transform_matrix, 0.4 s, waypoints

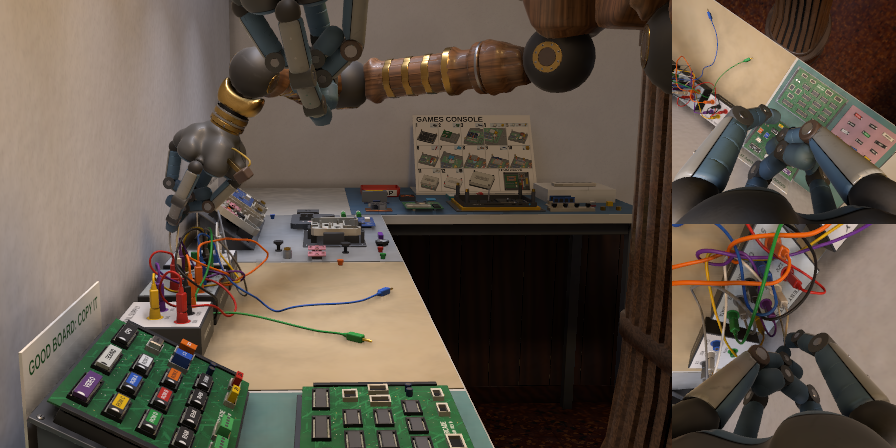R 772 -140 153, 49 -9 -87, 85 -15 50, 0, tips 0 21 147, 16 -3 180, 0 -24 105, 0 0 171. L 543 365 363, -23 -30 -93, -95 26 15, 0, tips 0 -20 148, 20 0 179, 0 24 107, -20 0 179. Base. Camera 581 1174 383, -6 -98 -18, -100 6 0
right matrix: 0.176 0.853 0.491 0.772 0.984 -0.151 -0.091 -0.140 -0.004 0.499 -0.867 0.153; gripper: 0.000; thumb: 0.000 0.021 0.147; index: 0.016 -0.003 0.180; middle: 0.000 -0.024 0.105; ring: 0.000 0.000 0.171
left matrix: -0.195 -0.954 -0.228 0.543 -0.919 0.259 -0.298 0.365 0.343 0.151 -0.927 0.363; gripper: 0.000; thumb: 0.000 -0.020 0.148; index: 0.020 0.000 0.179; middle: 0.000 0.024 0.107; ring: -0.020 0.000 0.179
base: 0.000 0.000 0.000

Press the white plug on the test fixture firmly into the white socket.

right matrix: 0.176 0.853 0.491 0.770 0.984 -0.151 -0.091 -0.148 -0.003 0.499 -0.866 0.156; thumb: 0.000 0.026 0.139; index: 0.002 0.000 0.172; middle: 0.000 -0.025 0.110; ring: 0.001 0.000 0.170
left matrix: -0.196 -0.954 -0.227 0.543 -0.919 0.259 -0.297 0.365 0.343 0.151 -0.927 0.363; thumb: 0.000 -0.026 0.143; index: 0.020 0.000 0.178; middle: 0.000 0.025 0.114
base: 0.000 0.000 0.001
